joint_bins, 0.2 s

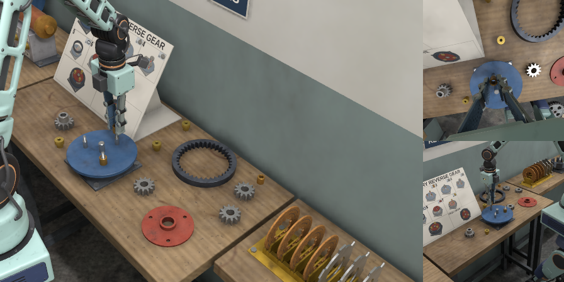R joints -36 26 -3 111 2 44 19, 405 248 113, 0 0 -100, 23 -97 0, 19. Torso joints 400. Base. Camera -28 -714 934, 48 61 -64, 82 -57 7

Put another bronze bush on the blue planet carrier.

128 129 128 129 128 126 128 18 128 128 128 128
